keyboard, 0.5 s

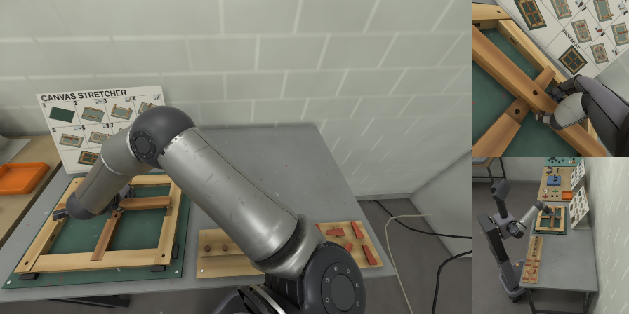R -362 545 288, -10 99 -2, -6 2 100, 24, tips 12 19 104, 15 55 105, 4 56 105, -10 56 102. Base. Head -43 48. Camera 587, 0 74 67, 100 0 0

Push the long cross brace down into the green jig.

> d2 r4 s8 i4 e1 l1 x17 index 0 -2 0
